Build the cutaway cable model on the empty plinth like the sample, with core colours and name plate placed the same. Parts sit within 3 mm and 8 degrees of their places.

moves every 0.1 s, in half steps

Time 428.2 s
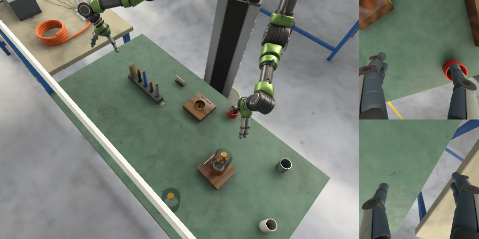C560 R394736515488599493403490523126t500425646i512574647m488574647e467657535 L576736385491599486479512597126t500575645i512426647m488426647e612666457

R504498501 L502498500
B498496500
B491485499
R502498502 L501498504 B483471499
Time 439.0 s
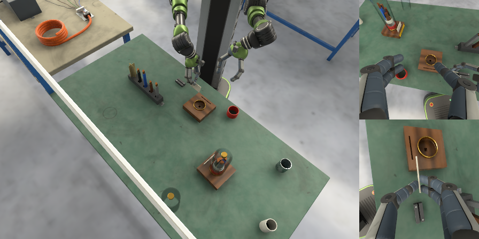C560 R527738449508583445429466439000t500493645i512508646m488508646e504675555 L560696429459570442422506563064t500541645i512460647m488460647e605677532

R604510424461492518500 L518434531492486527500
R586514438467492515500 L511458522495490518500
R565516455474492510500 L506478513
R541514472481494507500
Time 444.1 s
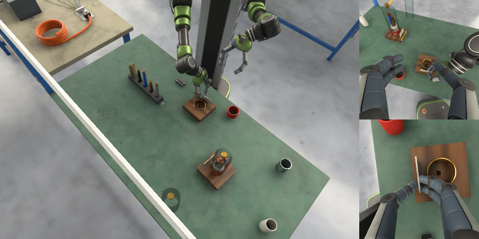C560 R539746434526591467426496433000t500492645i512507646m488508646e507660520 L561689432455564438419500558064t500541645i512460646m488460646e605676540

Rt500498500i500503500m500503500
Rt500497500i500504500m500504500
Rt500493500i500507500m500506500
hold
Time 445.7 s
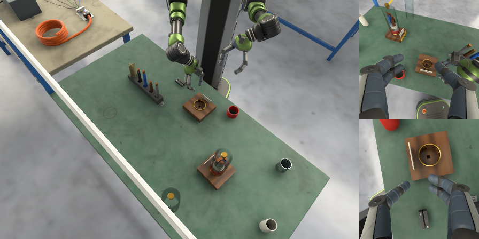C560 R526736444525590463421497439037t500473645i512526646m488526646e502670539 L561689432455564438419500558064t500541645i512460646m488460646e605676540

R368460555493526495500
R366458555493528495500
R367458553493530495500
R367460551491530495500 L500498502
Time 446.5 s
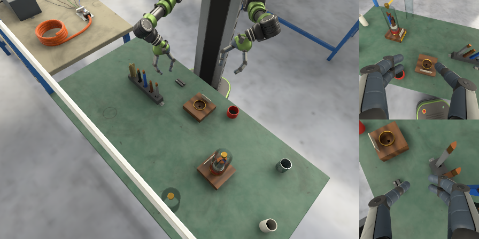C560 R484723459516584449406498466037t500473645i512527646m488526646e497676560 L561689432455564438419500558064t500541645i512460646m488460646e605676540

R367466553488530496500
R365470555488530496500
R365472555488530496500
R367478553488530498500
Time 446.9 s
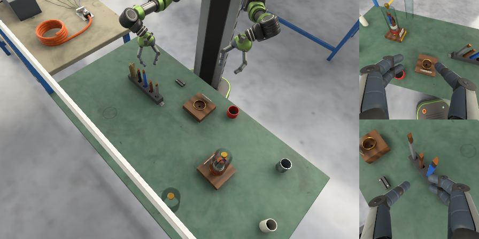C560 R463718467510580441402499482037t500473645i512527646m488526646e495676563 L561689432455564438419500558064t500541645i512460646m488460646e605676540

R371484552488528498500
R384494545488524498500
R406504535490520499500
R434512523492516499500
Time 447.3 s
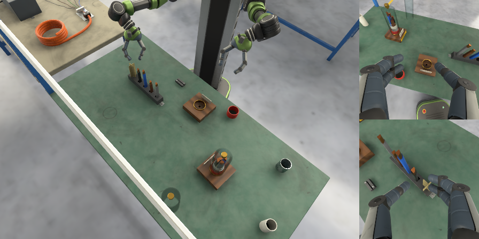C560 R444717474503576435400500496037t500473645i512527646m488526646e492676564 L561689432455564438419500558064t500541645i512460646m488460646e605676540

R462516513494512499500
R481516505
R492512501498506502500
hold
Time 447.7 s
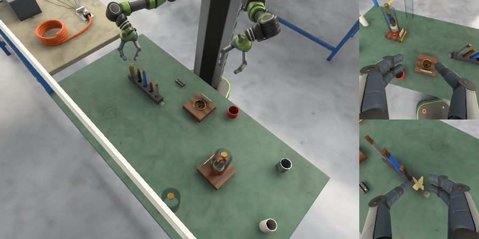C560 R438719476499575433400500501037t500473645i512527646m488526646e491676564 L561689432455564438419500558064t500541645i512460646m488460646e605676540

hold
hold
R502500502500500500500
hold
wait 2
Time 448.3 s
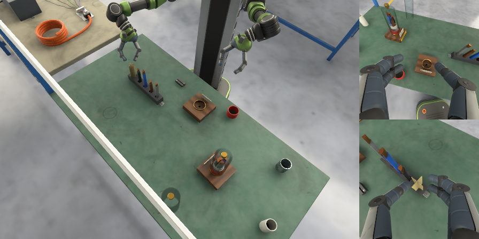C560 R438720476498575433400500502037t500473645i512527646m488526646e491676564 L561689432455564438419500558064t500541645i512460646m488460646e605676540

R503510492
R504524484
R505538482
R504544486
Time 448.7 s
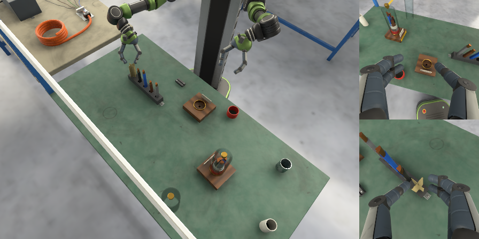C560 R439724473499575433400500502037t500473645i512527646m488526646e490675563 L561689432455564438419500558064t500541645i512460646m488460646e605676540

R503540492
R502534498
R502522502
R502512502
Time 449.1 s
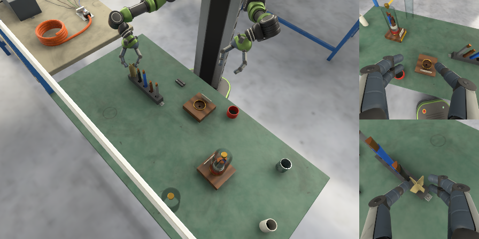C560 R439729473499575433400500502037t500473645i512527646m488526646e490675563 L561689432455564438419500558064t500541645i512460646m488460646e605676540

hold
Rt500503500i500496500m500496500
Rt500511500i500488500m500488500
Rt500511500
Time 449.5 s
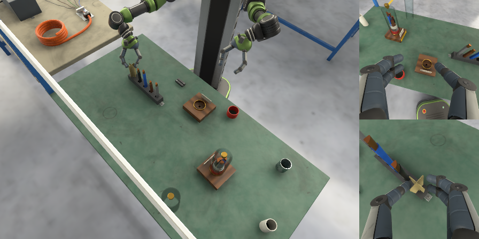C560 R439730473498575433400500502025t500478645i512521647m488520647e490675563 L561689432455564438419500558064t500541645i512460646m488460646e605676540

Rt500511500i500489500m500489500
Rt500504499i500497499m500497499
Rt500515493i500488495m500488495
Rt500526485i500479490m500479490
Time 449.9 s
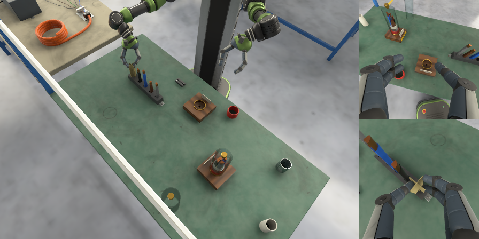C560 R439730473498575433400500502013t500485644i512515646m488515646e490675563 L561689432455564438419500558064t500541645i512460646m488460646e605676540

Rt500528484i500477489m500476489
Rt500528483i500475488m500475488
Rt500523488i500479491m500480491
Rt500519491i500483493m500483493
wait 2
R502484502
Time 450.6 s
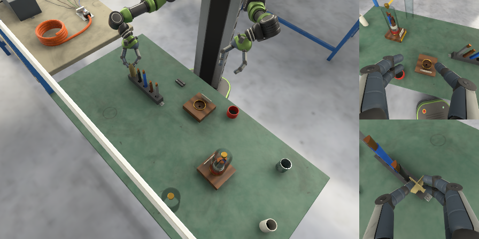C560 R439730473498574433400500502012t500486644i512515646m488514646e490675563 L561689432455564438419500558064t500541645i512460646m488460646e605676540

R504468503t500520490i500482493m500482492
R518452503498500498500
R538446504t500522489i500481492m500481491
R574454505496498497500
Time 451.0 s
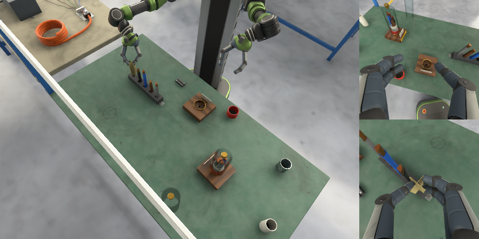C560 R440725473499574433400500502012t500486644i512515646m488514646e491676564 L561689432455564438419500558064t500541645i512460646m488460646e605676540

R607466502496496499500
R634480498496492499500
R645488491496490499500
R650496484496488499500t500523488i500479491m500479490
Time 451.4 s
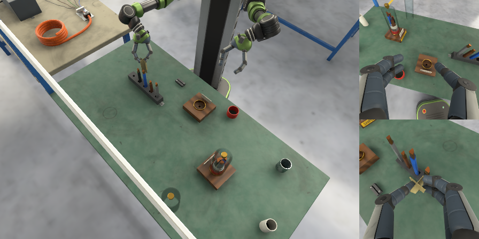C560 R458720472501573432400500499012t500486644i512515646m488514646e501677571 L561688432455564438419500558064t500541645i512460646m488460646e605676540

R649500478498484500500t500525487i500478490m500478490
R648502471498480500500t500527485i500476489m500476488
R647500465500478500500t500528484i500475488
R646500459500474500500
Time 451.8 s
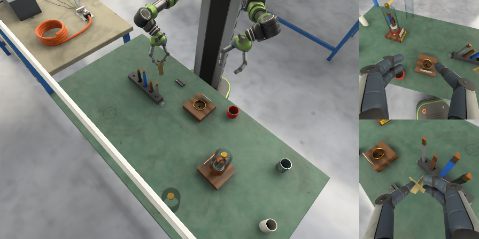C560 R482720468507573432400500490011t500486644i512515646m488514646e506677577 L561689432455564438419500558064t500541645i512460646m488460646e605676540

R642498454500474500500
R641498448500472500500
R639496446502474500500
R638492444502474500500
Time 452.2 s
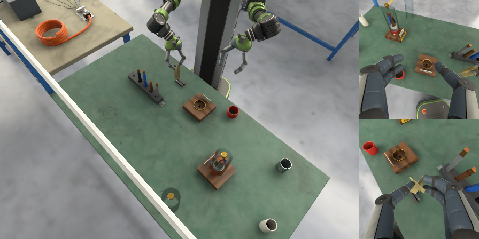C560 R504720460516573434403500477011t500486644i512514645m488514646e504677575 L561689432456564438419500558064t500541645i512460646m488460646e605676540

R632490445502478500500
R614486454502482498500
R590488465500486498500
R558490480
